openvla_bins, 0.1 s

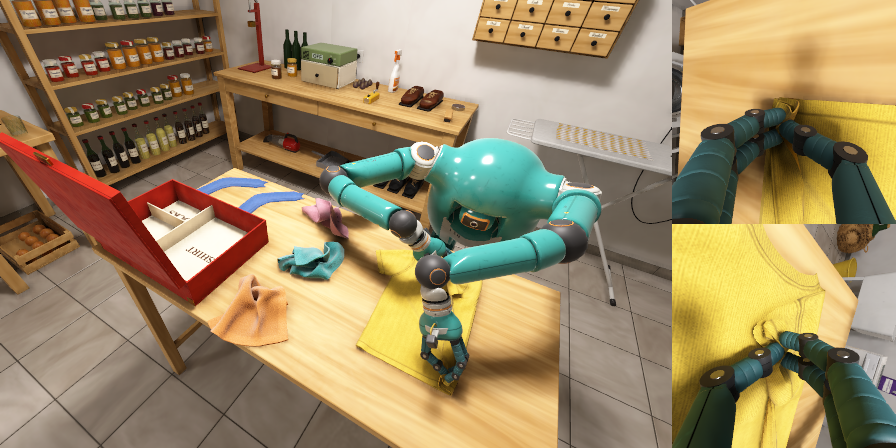R 333 142 924, 67 61 43, 73 -48 -48, 0, tips 0 -8 145, 12 4 146, -12 3 146. L 244 328 698, 18 97 15, -83 6 56, 0, tips 0 4 142, 12 -6 144, -12 -7 144. Base. Camera 714, 5 -78 -63

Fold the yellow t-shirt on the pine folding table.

128 128 128 128 128 128 1 128 128 128 128 128 128 128 128 128 128 128 128 128 128 128 0 128 128 128 128 128 128 128 128 128 128 128 128
